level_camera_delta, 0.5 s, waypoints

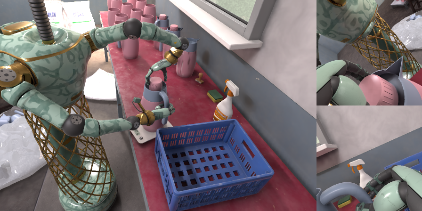R 75 585 668, 25 29 92, 97 -12 -23, 16, tips 13 25 104, 17 54 105, 4 54 105. L 27 517 762, 1 100 0, 95 -1 32, 71, tips 13 3 105, 17 -81 105, 3 -81 105. Camera 1545, 4 66 75, 100 -6 0

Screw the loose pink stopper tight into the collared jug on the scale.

R499500500500500500485t500514496i500490497m500494498 L497500500500383500501t500500500i500500500m500499500
